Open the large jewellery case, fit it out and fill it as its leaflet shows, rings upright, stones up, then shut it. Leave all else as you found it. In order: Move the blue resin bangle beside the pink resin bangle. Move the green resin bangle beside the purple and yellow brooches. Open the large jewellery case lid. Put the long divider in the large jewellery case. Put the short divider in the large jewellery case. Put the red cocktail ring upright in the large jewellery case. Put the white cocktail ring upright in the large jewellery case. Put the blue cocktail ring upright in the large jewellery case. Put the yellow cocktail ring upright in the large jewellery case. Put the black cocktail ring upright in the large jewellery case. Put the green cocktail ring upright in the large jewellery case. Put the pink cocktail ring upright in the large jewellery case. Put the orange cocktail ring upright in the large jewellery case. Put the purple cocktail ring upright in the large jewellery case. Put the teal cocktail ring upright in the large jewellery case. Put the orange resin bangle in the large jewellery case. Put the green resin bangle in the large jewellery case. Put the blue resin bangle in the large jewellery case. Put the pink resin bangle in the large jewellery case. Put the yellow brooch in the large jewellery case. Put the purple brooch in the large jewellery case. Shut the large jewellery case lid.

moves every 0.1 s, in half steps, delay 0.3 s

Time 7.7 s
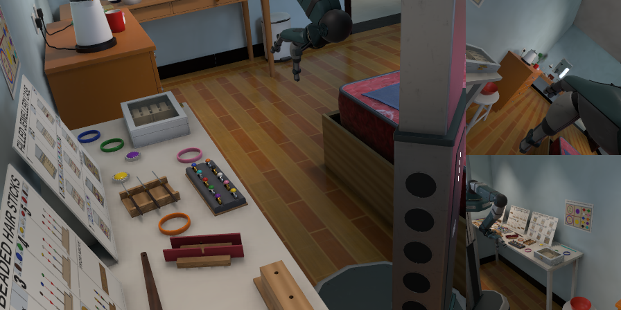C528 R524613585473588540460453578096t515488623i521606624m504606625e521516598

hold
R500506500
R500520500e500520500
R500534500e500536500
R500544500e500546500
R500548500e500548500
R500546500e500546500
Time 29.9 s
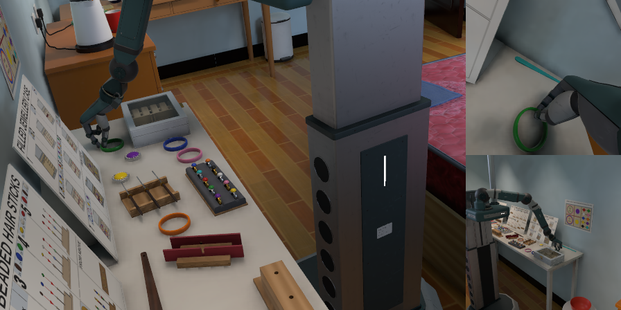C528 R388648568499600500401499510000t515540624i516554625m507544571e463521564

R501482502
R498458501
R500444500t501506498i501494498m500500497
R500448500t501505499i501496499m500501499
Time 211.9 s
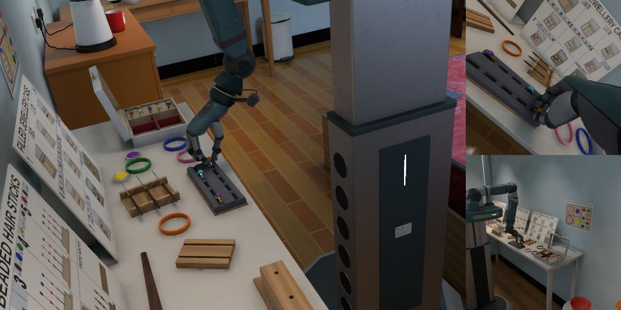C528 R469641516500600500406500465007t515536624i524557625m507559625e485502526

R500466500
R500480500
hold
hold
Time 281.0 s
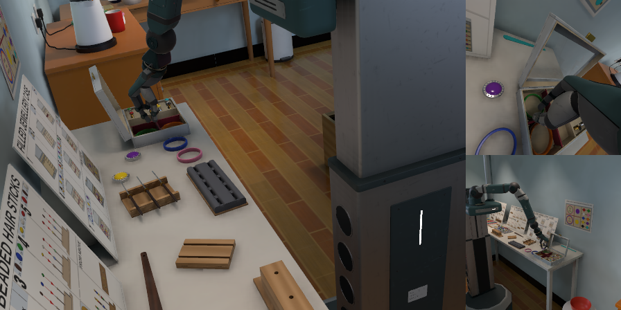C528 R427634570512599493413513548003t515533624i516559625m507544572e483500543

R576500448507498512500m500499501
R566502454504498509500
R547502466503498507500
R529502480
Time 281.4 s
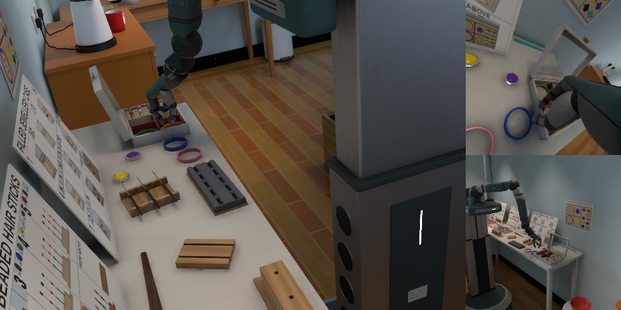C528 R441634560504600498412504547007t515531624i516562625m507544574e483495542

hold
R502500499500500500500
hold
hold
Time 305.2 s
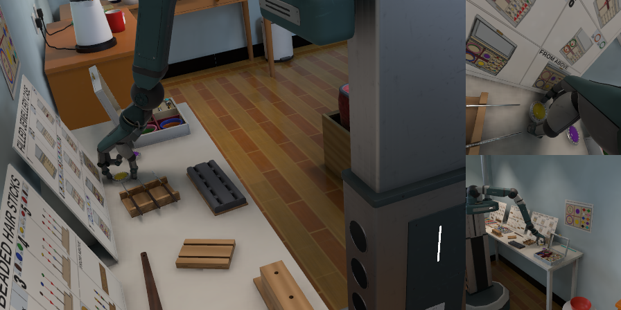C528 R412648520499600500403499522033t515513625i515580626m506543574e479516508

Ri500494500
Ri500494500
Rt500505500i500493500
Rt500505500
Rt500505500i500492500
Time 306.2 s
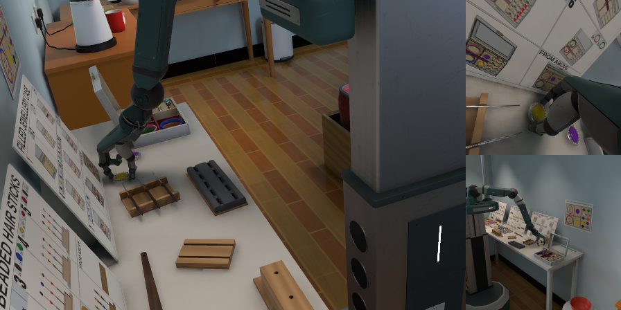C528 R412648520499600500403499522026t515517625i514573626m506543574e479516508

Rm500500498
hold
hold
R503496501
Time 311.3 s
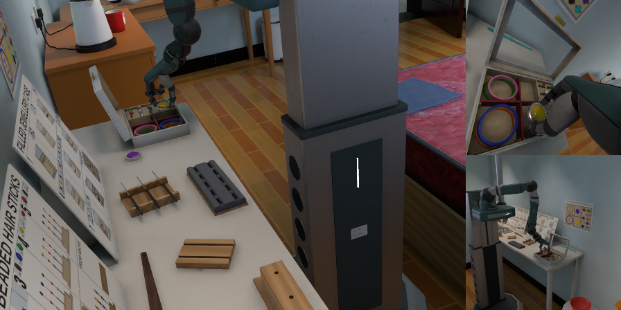C528 R432635595499600501407499536026t515516624i515571625m506544571e460495588

R502528499
R501518502
hold
R502500499
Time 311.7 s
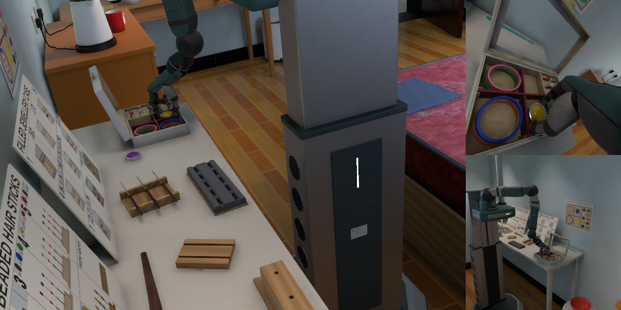C528 R432643596499600501407499536026t515517624i515571625m506544571e459503590

hold
Rt502503500i501497500
Rt500501500i500499500
Rt500499500i500501500
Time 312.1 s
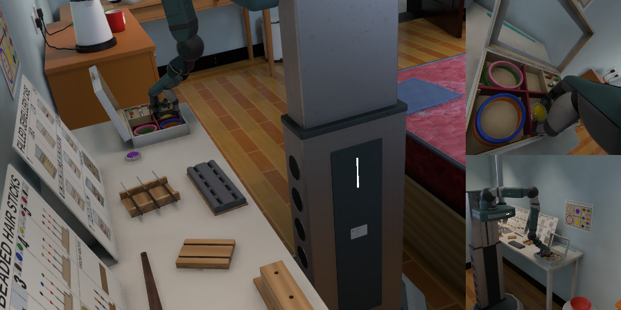C528 R432646596499600501407499536025t513517624i515572625m506544571e459505590

Rt501496500i500503500
Rt501496500
hold
hold
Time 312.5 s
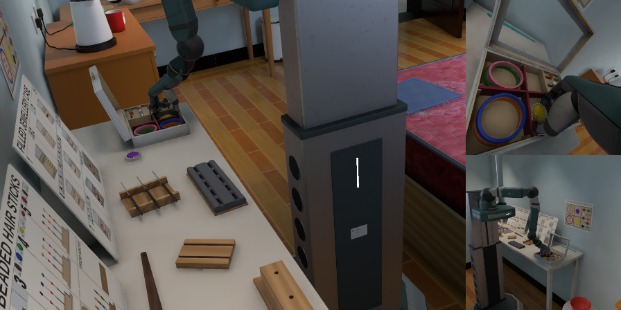C528 R432646596499600500407499536026t513517624i515573626m506544571e459505590

Rt501495500
Ri500504500
Rt501494500i499504500
Rt501493500
Ri499505499
Rt501492500
Rt501491500i499506500
Ri499507500
Rt502490500
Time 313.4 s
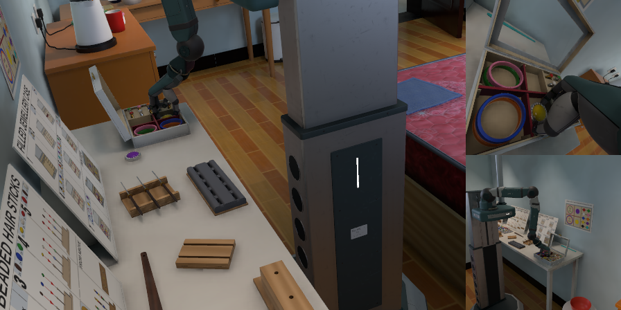C528 R432646596499600501407499536026t513517624i515573625m506544571e459505590

Rt502489500i499508500
R503494501
R503484501t502488500i499509501
R501468502t502488500i499509501
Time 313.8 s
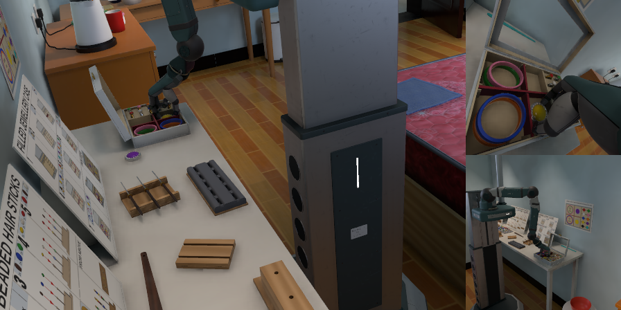C528 R432646596499600500407499536026t513517624i515572625m506544571e459505590

R503458501
R501454504t503497500i501503500m500500504
R501460502t502514499i502489499m500500503
R500478500500500500500t501530496i503474495m501500500
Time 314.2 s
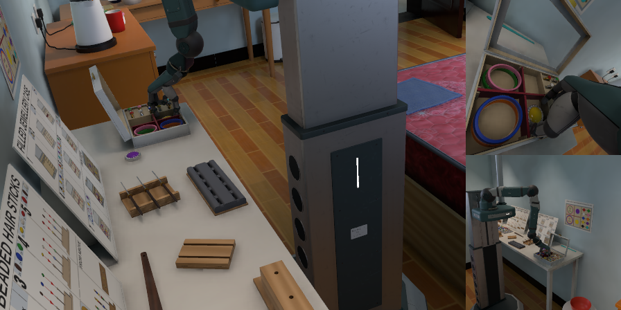C528 R432642596499600501407499536034t513512624i514578625m506544571e459502590

Rt499505500i500498500m500500501
Rt499498501
hold
hold
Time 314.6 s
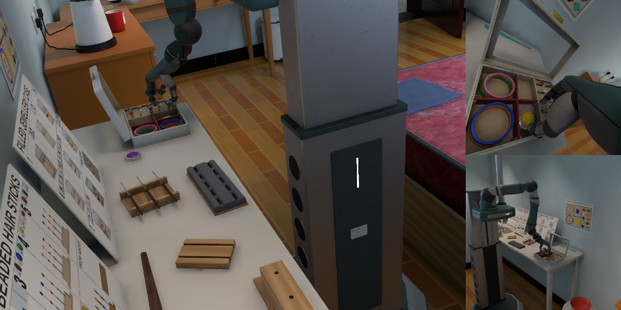C528 R432634596499600501407499536023t516519624i516571625m506543573e460494589

Ri500501500
Rt500499500
hold
hold
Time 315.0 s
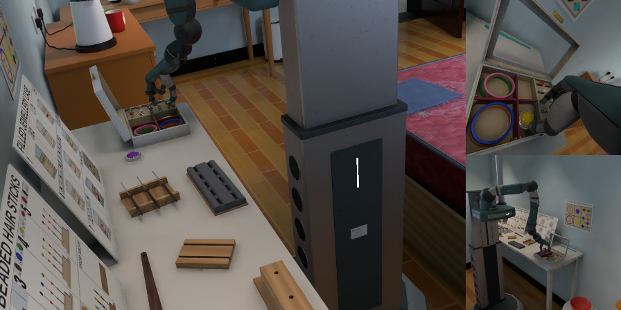C528 R432634596499600501407499536028t515518625i515577625m506543574e460494589

hold
R500496478501494502500t500496500i500503500
R498492451501488502500
R496490424501482504500i500503500
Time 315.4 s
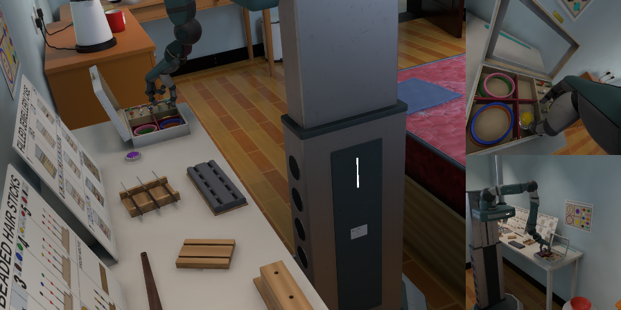C528 R432634596499600501407499536028t515517625i515577625m506543574e460494589

R494490408501478504500
R488492399500474504500
R482494395499474503500
R471500395500474500500
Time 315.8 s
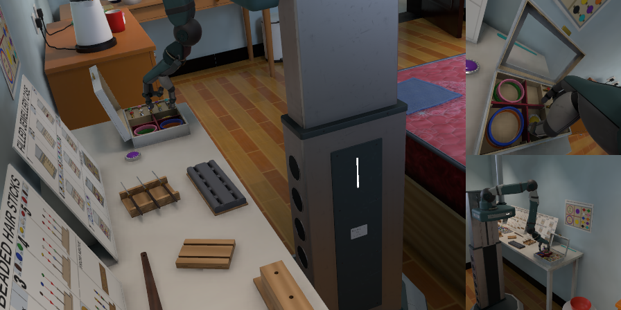C528 R432633587497600501404497529033t515514625i515580625m506543574e458493583

R460504400499474498500
R451510410499478498500
R447514422499482496500
R457512440499486496500
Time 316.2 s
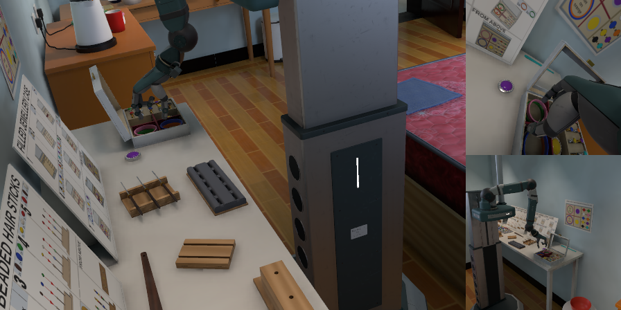C528 R427632566495600501401495510034t515513625i515580625m506543574e455493567

R469508459499492498500
R483504479499496498500
hold
R501500497
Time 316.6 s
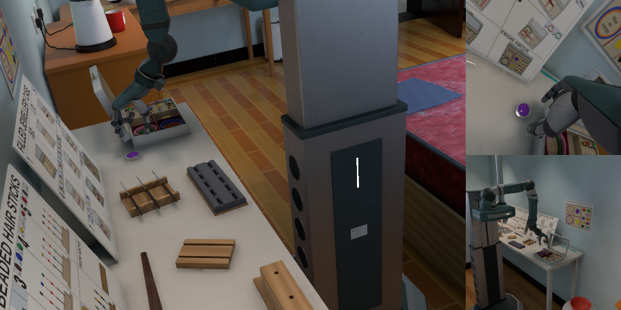C528 R417635550498600500400498495034t515513625i515580625m506543574e454495555

hold
hold
hold
R500518500
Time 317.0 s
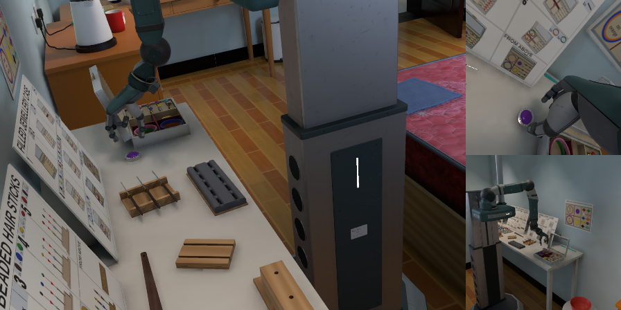C528 R415635547499600500400499494034t515513625i515580625m506543574e454495553

R499536498
R499548498501498502500
R501550497
R502542499
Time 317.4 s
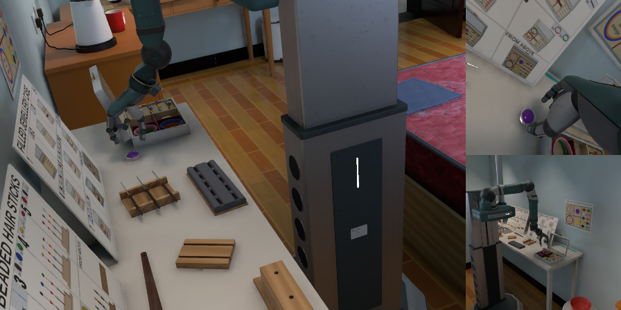C528 R415638547499600500400499494034t515513625i515580625m506543574e454497553

R502530499
R500516500
hold
hold
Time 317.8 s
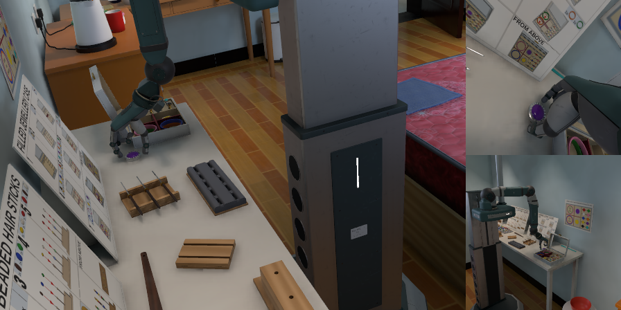C528 R415648546498600500400498493034t515513625i515580625m506543574e453507553

Rt501506500i500495500
hold
Ri500495500
Ri500495500
Ri500495500
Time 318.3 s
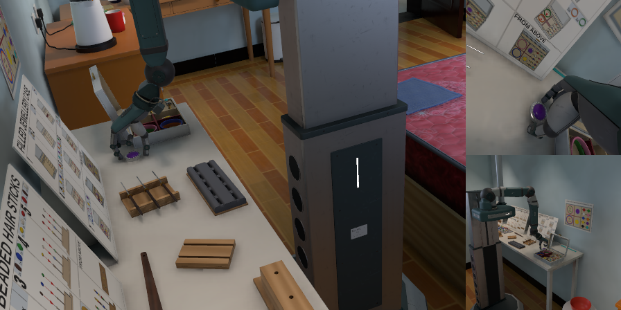C528 R415648546499600500400499493034t515513624i515580625m506543574e453508553

Ri500495500
R501506502t501500500i500494500
Ri500494500
Ri500494500
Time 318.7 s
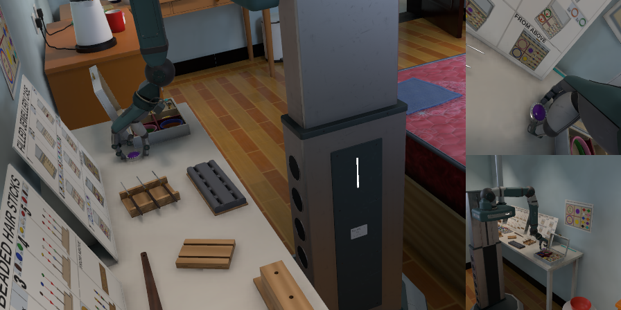C528 R415648546499600500400499493030t515514625i515574626m506543574e453508553

Rt500503500i500497499
Rt500504500i500497499m500500498
Rt500505500i500497499
Rm500500497
Ri500496500
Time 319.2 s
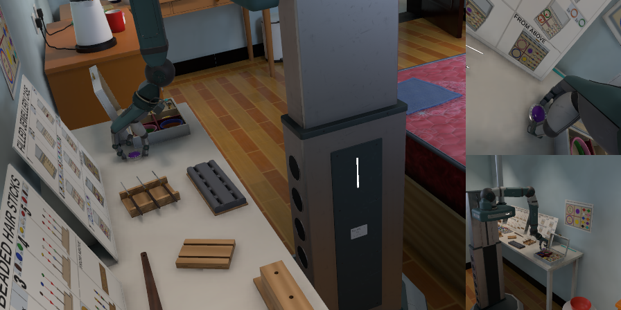C528 R415648546498600500400498493029t515513624i515570626m506543574e453508553

hold
R501504502
R501494502
R501480502
R500458500
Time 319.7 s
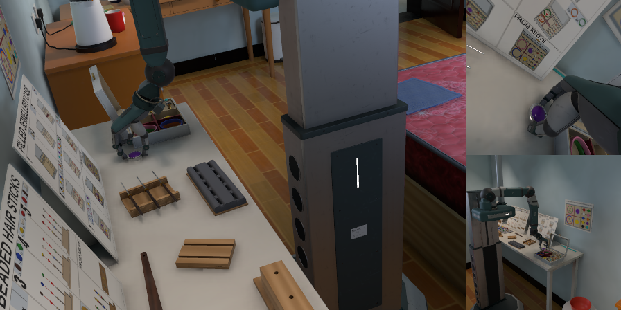C528 R415648546499600500400499493027t515514625i515570626m506543571e453508553

R502444499
R502448499
R500460500
R500478500
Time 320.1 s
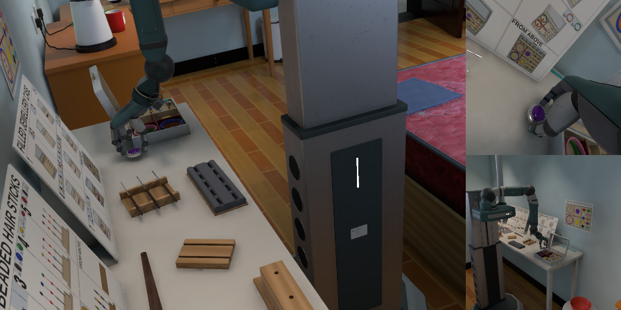C528 R415644546498600500400498493027t515515625i515570626m506543571e453504553

hold
hold
hold
R512494515500504500500
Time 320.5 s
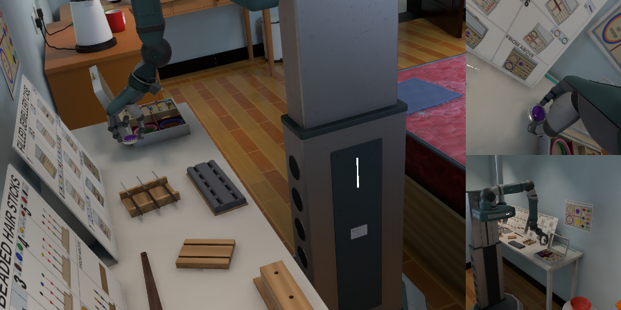C528 R415635546498600500400498493027t515515625i515570626m506543571e454495553

R524486533499508503500
R528484555500514504500
R527484573499518503500
R512490585501520502500
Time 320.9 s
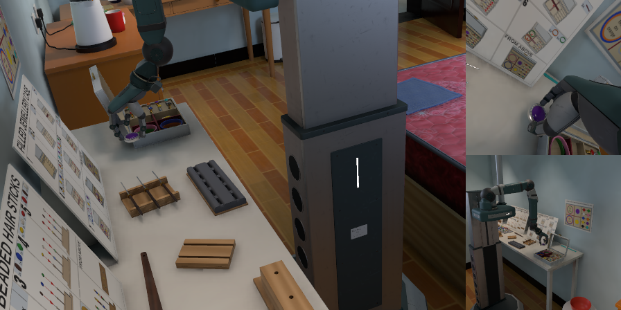C528 R417634548498600500400498495027t515515625i515570626m506543571e454495554

R498496593502520499500
R486502596501522497500
R477506593499522498500
R475508588499518498500
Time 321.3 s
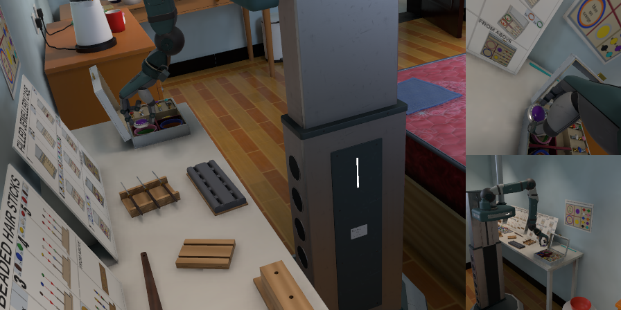C528 R421632564496600500400496508027t515515625i515570626m506543571e455492563

R475508579501516497500
R479506562501512497500
R487504542
R494502522500504500500
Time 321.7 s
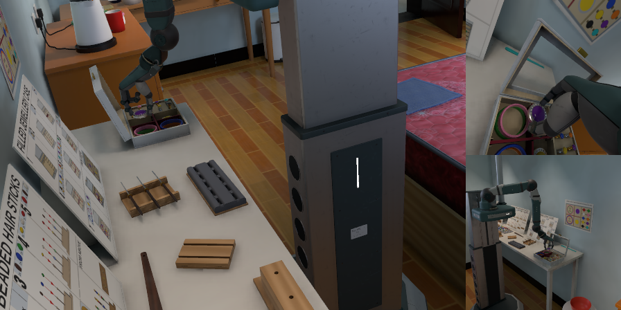C528 R416633583498600500403498523027t515515625i515570626m506543571e456493576

hold
hold
hold
hold
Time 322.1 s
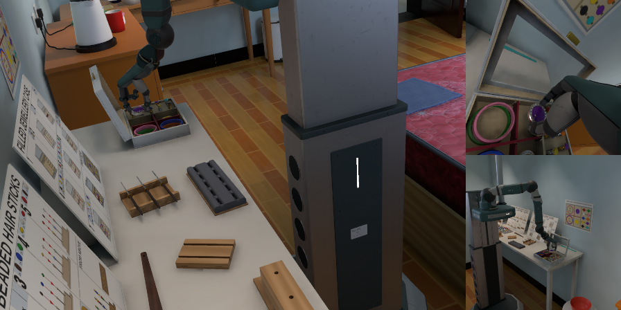C528 R413634590499600500404499528027t515515625i515570626m506543571e457495582

R500520500
R500540500
R500542500
R503534501
R503530501
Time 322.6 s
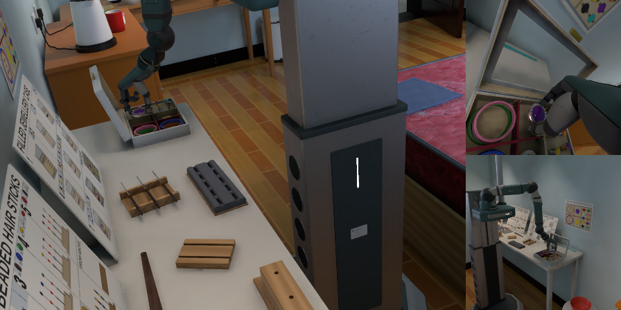C528 R413637590499600500404499528027t515515625i515570626m506543571e457496582

R500528500
R500516500
hold
R500500500
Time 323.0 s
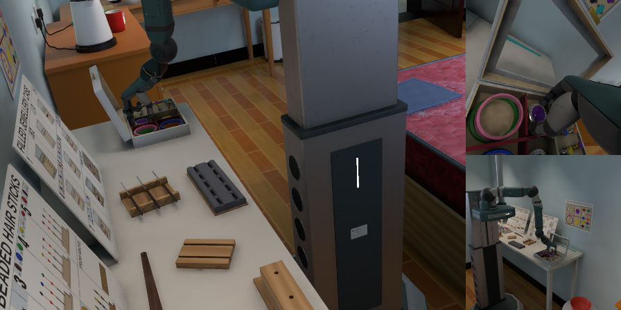C528 R413644591499600500404499528027t515515625i515570626m506543571e456504582

hold
hold
Rm500500499
Rt500502500i500498500
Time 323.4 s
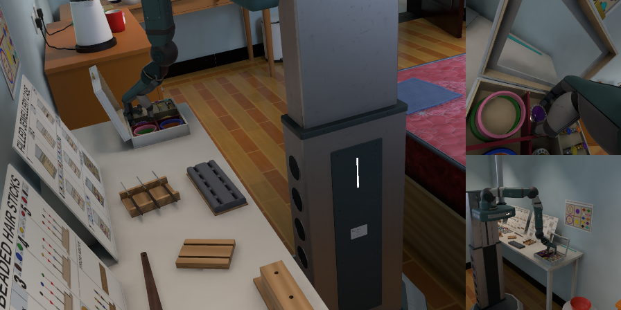C528 R413646591499600500404499528027t515514625i515570626m506543571e456507582

Rt500499500i500501500m500500501
Rt500497500i500502500m500500501
Rt500496500i500504500
Rt500496500
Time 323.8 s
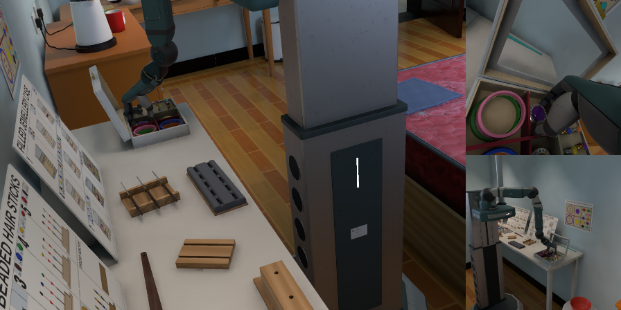C528 R413646591499600500404499528028t515514625i515570626m506543570e456507582

Ri500504500
Rt499496500i500505500
Rt499495500
Ri500506500
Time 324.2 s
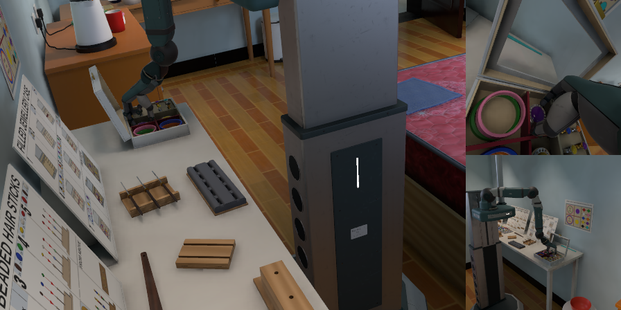C528 R413646591499600500404499528029t515513625i515571626m506543571e456507582

Rt499494500i500507500
Rt498493499
Ri499508500
Rt498492499
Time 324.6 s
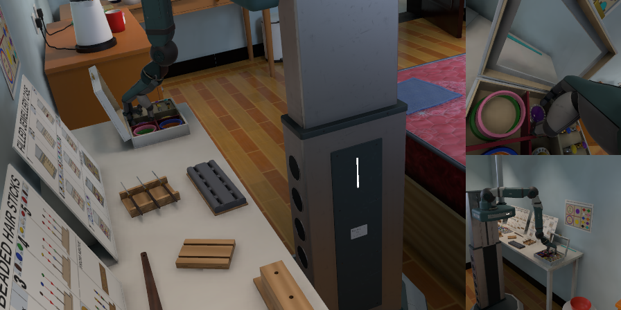C528 R413646591499600500404499528029t516513625i515571626m506543571e456507582

Rt497491499i499509500
R499496498t497491499
R499490498t497490500i500509501
R499476498t497489500i500509501
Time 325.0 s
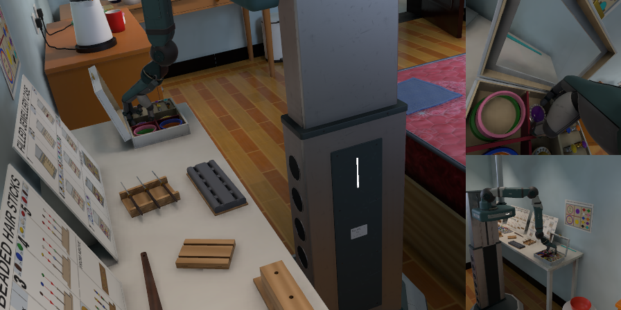C528 R413646591499600500404499528030t516513624i515572625m506543571e456507582

R499460498t496490500
R501454497
R501456497i499500500
R499470498t501508500i500499499m500500501
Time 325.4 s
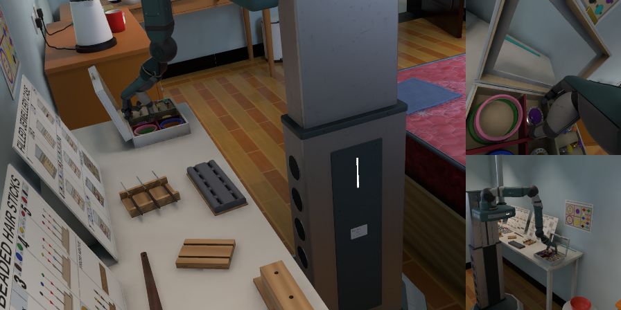C528 R413642591498600500404498528038t515508625i515578626m506543571e456504582

R500488500t502513500i500497499m500500502
Rt502513500m500500503
Ri500498500
Rt501504500
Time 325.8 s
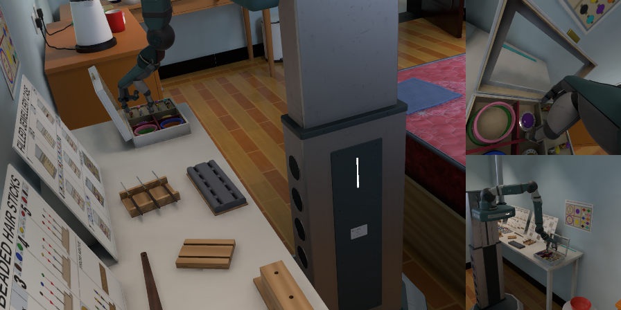C528 R413634591498600500404498528041t513506624i514579626m506543571e457496582

R500498500t501501500i501496500
R499484498499498498500t500504500i500495500
R496462495500498494500t500504500i500495500
R493438492499498492500t500504500i500495500
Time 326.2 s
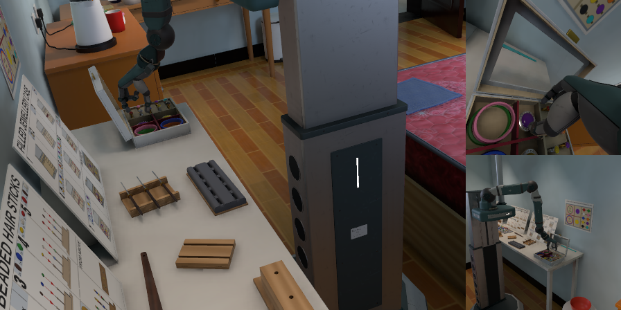C528 R413634591499600500404499528029t515516624i515577625m506543574e457495582

R492420490496498491500t500504500
R491410488497498486500t500504500
R489406487496496484500t500501500i500497500
R483406483495496483500t500507499i501491498m500500498
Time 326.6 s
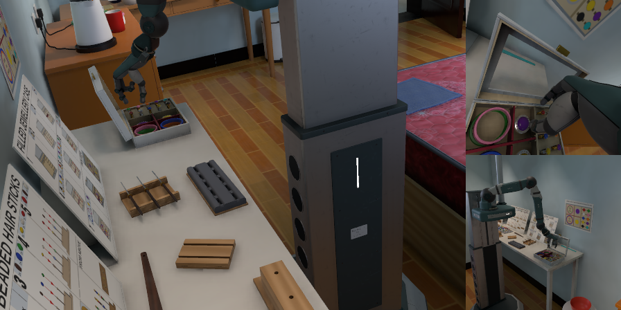C528 R412625589503600499404503526023t515520624i515572626m506543574e459488581

R477408479494494481500t500501500i500498500m500501500
R467416472495492476500t500501500i500502500
R458426465493492473500
R450448460494490470500m500500501
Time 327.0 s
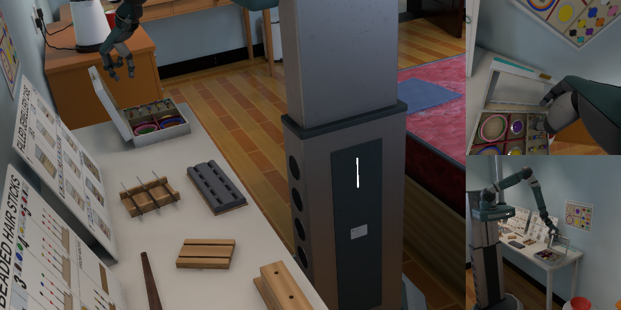C528 R410604586514599496404515523015t515524624i516566625m506543573e466470577

R445474455494488468500
R445500455494490470500
R446514457495492472500
R458518465497492477500
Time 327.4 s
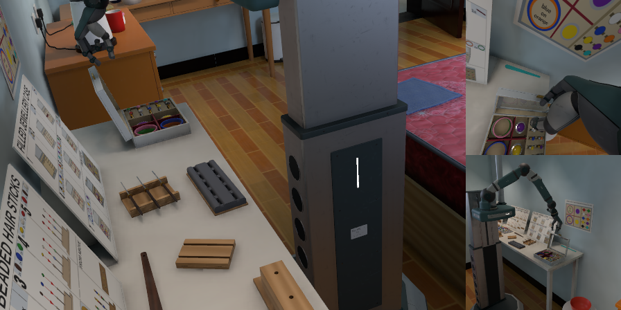C528 R401590578535594494408535516018t515524624i516570625m506544574e468464571

R471516475498494484500
R486508486
R497502497499500498500
hold
